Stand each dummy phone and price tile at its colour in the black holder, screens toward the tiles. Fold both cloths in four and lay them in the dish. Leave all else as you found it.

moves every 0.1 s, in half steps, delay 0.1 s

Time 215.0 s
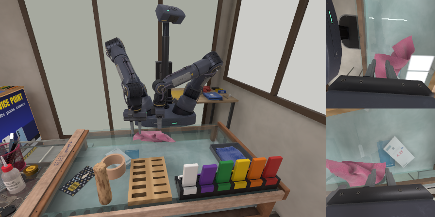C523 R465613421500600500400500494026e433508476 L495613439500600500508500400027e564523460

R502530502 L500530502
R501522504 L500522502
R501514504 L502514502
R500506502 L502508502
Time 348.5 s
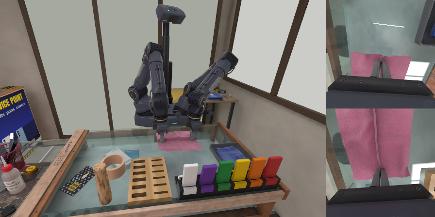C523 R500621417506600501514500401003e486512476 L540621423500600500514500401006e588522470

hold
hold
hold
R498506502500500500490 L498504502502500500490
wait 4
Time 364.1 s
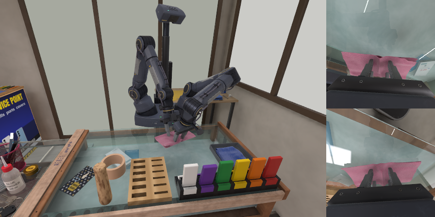C523 R515620433519594471584500554041e473502486 L522620422481594529416500445043e589541454

R500504500500500500497
L498504502500500500497
R498504502500500500497
L498506502500500500497
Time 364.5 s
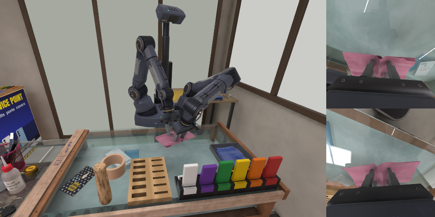C523 R515620432519594471584500555035e473503486 L522620422481594529416500445037e589541454

R498502502500500500497
L500504502500500500497
R498504502500500500497
L498504502500500500497
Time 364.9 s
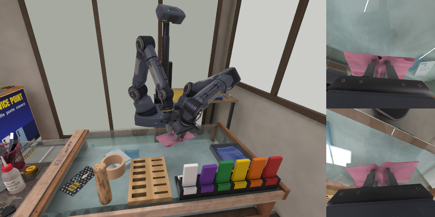C523 R515620432519594471584500555029e473502486 L522620422481594529416500445031e589541454

R498504502500500500497
L498506502500500498497
R498504502500500500497
L500504502500500500497
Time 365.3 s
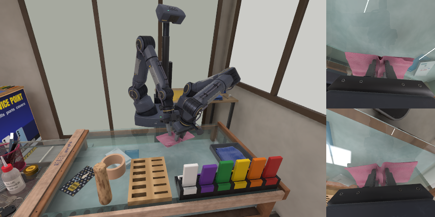C523 R515620432519594471584500555023e473502486 L522620422482594529416500445025e588541454

R498502502500500500497
L500504502500500500497
R498504502500500500497
L498506502500500500497
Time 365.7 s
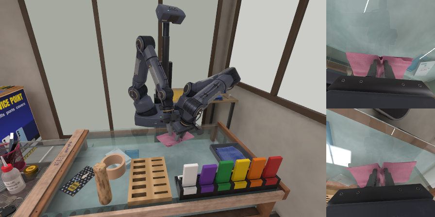C523 R515620432519594471584500555017e473502486 L522620422481594529416500445020e588541454

R498504502502500502497
L500504502500500500497
R498504502500500500497
L500504502500500500497
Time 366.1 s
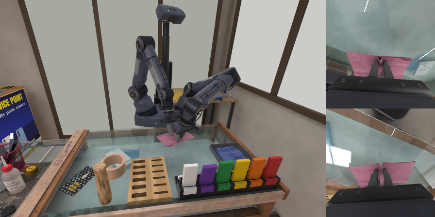C523 R515620432519594471584500555012e473503486 L522620422481594529416500445014e588541454

R498504502500500500497
L498506502500500500497
R498504502500500500497
hold
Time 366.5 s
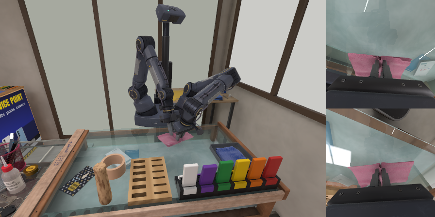C523 R515620433519594471584500555004e473502486 L522620422481594529416500445010e589541454

L500504502
hold
hold
R498502502500500500508
hold
R498504502
L498506502
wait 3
R498504500502500502490 L500504502500500498495
L500504502500500498495
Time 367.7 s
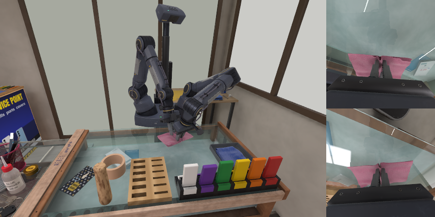C523 R515620433519594471584500555004e473502486 L522620422481594529416500445010e589541454

R498504502500500500500 L498504502500500500495
hold
hold
R498504502
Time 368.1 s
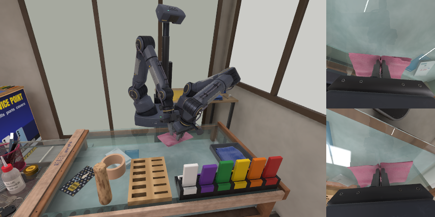C523 R515620432519594471584500555004e473502486 L521620422481594529416500445004e588541454

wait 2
R498496502500500500504 L500496502500500498504
R498486502 L500486502
R500472500 L498474502
R500462502 L498464502
